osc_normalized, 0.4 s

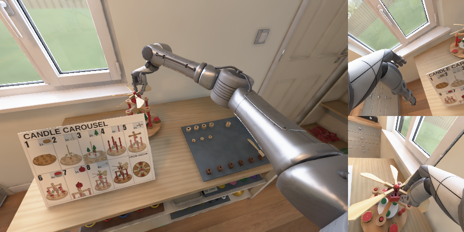R 784 72 1015, -17 18 -97, 63 78 3, 6, tips 16 34 134, 17 64 135, 7 48 68, -11 47 60. L 455 482 1226, 0 -1 -100, -97 -26 0, 104, tips 9 10 133, 25 -112 135, 6 -113 135, -11 -113 131. Base. Camera 138 -11 1387, 74 -12 -66, -16 -99 0

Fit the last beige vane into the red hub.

[-0.002, 0.000, 0.091, 0.000, 0.000, 0.000, 0.93, 0.003, 0.012, 0.000, 0.002, 0.007, 0.000, 0.000, -0.006, 0.042, 0.000, -0.014, 0.050, 0.000, 0.000, 0.000, 0.000, 0.000, 0.000, -1.00, 0.000, 0.000, 0.000, 0.000, 0.000, 0.000, 0.000, 0.000, 0.000, 0.000, 0.000, 0.000, 0.000, 0.000, 0.000]
